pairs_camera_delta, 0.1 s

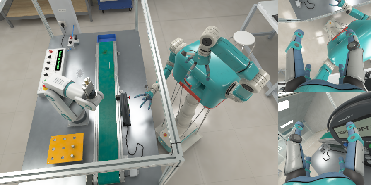R 23 86 1529, -63 62 -47, -16 49 86, 126, tips 0 -73 123, 73 0 123, 0 73 123, -73 0 123. L 299 -118 964, 1 55 84, -60 -67 44, 126, tips 0 73 123, 73 0 123, 0 -73 123, -73 0 123. Camera 1596, -1 -55 -84

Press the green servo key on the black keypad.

R: position x=-2 y=+24 z=+35 rotation rx=+0.2 ry=+4.6 rz=+1.8 thumb thumb_x=+0 thumb_y=+0 thumb_z=+0 index index_x=+0 index_y=+0 index_z=+0 middle middle_x=+0 middle_y=+0 middle_z=+0 ring ring_x=+0 ring_y=+0 ring_z=+0 | L: position x=+0 y=+0 z=+0
